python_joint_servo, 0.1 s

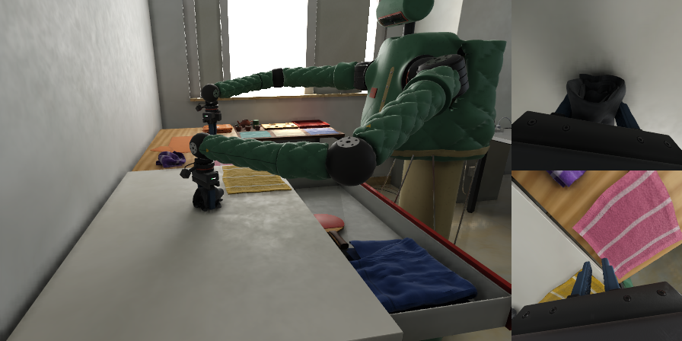R joints 89 54 -95 95 89 -84 68, 830 -363 964, -1 0 -100, -46 -89 0, 20. L joints 68 35 -77 85 71 -89 79, 870 171 833, 0 1 -100, 50 -86 -1, 56. Torso joints 692. Base. Camera 841 1187 1285, -14 -94 -32, -99 15 -2
right.servo_j([1.557, 0.940, -1.663, 1.651, 1.549, -1.467, 1.193])
right.gripper.move(0.020)
left.servo_j([1.181, 0.607, -1.336, 1.490, 1.245, -1.550, 1.375])
left.gripper.move(0.056)
torso.move(0.692)
base.move(0.000, 0.000, 0.000)

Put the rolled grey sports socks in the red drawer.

left.servo_j([1.180, 0.608, -1.334, 1.490, 1.247, -1.548, 1.373])
